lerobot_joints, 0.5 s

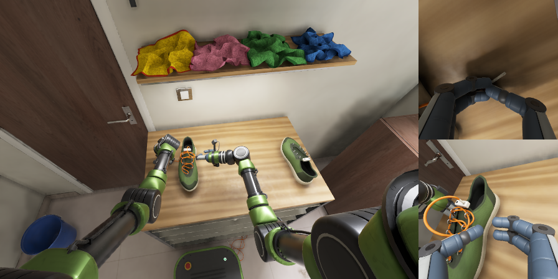R joints 0 4 83 74 -74 46, 602 -49 992, 61 48 -64, 33 -88 -34, 13, tips 0 -16 129, 12 14 131, -12 14 131. L joints -13 30 45 -42 -66 -96, 653 163 881, 1 0 -100, 54 84 1, 0, tips 0 5 130, 12 -3 132, -12 -3 132. Torso joints 790. Base. Camera 107 -11 1787, 59 -9 -80, -15 -99 0
{"right_j1.pos": -0.5, "right_j2.pos": 4.5, "right_j3.pos": 83.4, "right_j4.pos": 74.4, "right_j5.pos": -74.4, "right_j6.pos": 46.1, "right_grip.pos": 10, "right_thumb_x.pos": 0.0, "right_thumb_y.pos": -16.0, "right_thumb_z.pos": 129.4, "right_index_x.pos": 11.5, "right_index_y.pos": 14.5, "right_index_z.pos": 130.5, "right_middle_x.pos": -11.5, "right_middle_y.pos": 14.2, "right_middle_z.pos": 130.9, "left_j1.pos": -12.6, "left_j2.pos": 30.2, "left_j3.pos": 45.4, "left_j4.pos": -41.7, "left_j5.pos": -65.7, "left_j6.pos": -95.9, "left_grip.pos": 0, "left_thumb_x.pos": 0.0, "left_thumb_y.pos": 4.6, "left_thumb_z.pos": 130.0, "left_index_x.pos": 11.5, "left_index_y.pos": -3.4, "left_index_z.pos": 131.7, "left_middle_x.pos": -11.5, "left_middle_y.pos": -3.4, "left_middle_z.pos": 131.6, "t1.pos": 789.6, "forward.pos": 0.0, "left.pos": 0.0, "turn_left.pos": 0.0}

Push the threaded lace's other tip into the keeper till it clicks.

{"right_j1.pos": -0.5, "right_j2.pos": 4.5, "right_j3.pos": 83.5, "right_j4.pos": 74.4, "right_j5.pos": -74.4, "right_j6.pos": 46.1, "right_grip.pos": 11, "right_thumb_x.pos": 0.0, "right_thumb_y.pos": -15.3, "right_thumb_z.pos": 129.2, "right_index_x.pos": 11.5, "right_index_y.pos": 14.7, "right_index_z.pos": 130.4, "right_middle_x.pos": -11.5, "right_middle_y.pos": 13.8, "right_middle_z.pos": 130.6, "left_j1.pos": -12.6, "left_j2.pos": 30.2, "left_j3.pos": 45.0, "left_j4.pos": -41.7, "left_j5.pos": -65.6, "left_j6.pos": -95.7, "left_grip.pos": 0, "left_thumb_x.pos": 0.0, "left_thumb_y.pos": -7.7, "left_thumb_z.pos": 120.3, "left_index_x.pos": 11.5, "left_index_y.pos": 7.7, "left_index_z.pos": 124.5, "left_middle_x.pos": -11.5, "left_middle_y.pos": 7.7, "left_middle_z.pos": 124.3, "t1.pos": 789.4, "forward.pos": 0.0, "left.pos": 0.0, "turn_left.pos": 0.0}
